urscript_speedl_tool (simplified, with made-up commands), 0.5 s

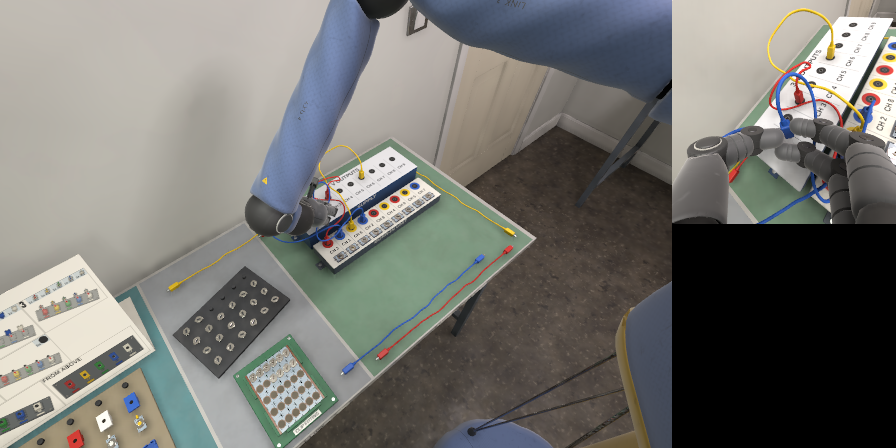R -100 794 688, 3 69 72, 91 28 -31, 0, tips 0 -12 160, 15 16 163, -15 0 157. Base. Camera 921, -3 79 62, 100 4 0

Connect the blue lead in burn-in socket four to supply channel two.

speedl(in_tool([0.032, -0.010, 0.062, -0.03, 0.01, -0.04]), a=5)
rq_move(255)
set_thumb([0.000, 0.000, 0.000])
set_index([0.000, 0.000, 0.000])
set_middle([0.000, 0.000, 0.000])
set_base([0.000, 0.000, 0.000])
